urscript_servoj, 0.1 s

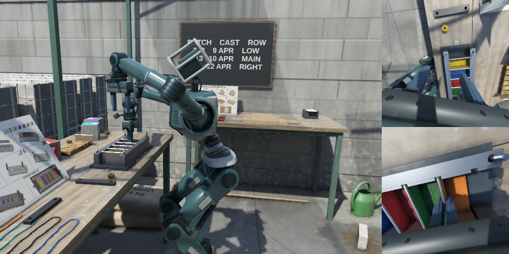R joints 105 17 -99 106 -77 82 106, 375 -6 60, -1 0 -100, -32 -95 0, 5. L joints 136 52 -104 97 -59 109 -81, 401 267 277, 0 0 -100, 79 -62 0, 64. Torso joints 257. Base. Camera 313 1560 475, -16 -96 -21, -99 16 2
servoj([1.8292, 0.2988, -1.7269, 1.8560, -1.3477, 1.4318, 1.8449]) # right
rq_move(242) # right
servoj([2.3676, 0.9033, -1.8072, 1.6867, -1.0259, 1.9056, -1.4195]) # left
rq_move(107) # left
set_torso([0.257])
set_base([0.000, 0.000, 0.0000])

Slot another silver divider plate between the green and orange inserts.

servoj([1.8204, 0.2977, -1.7339, 1.8572, -1.3581, 1.4243, 1.8473]) # right
rq_move(254) # right
set_base([0.000, 0.000, 0.0001])
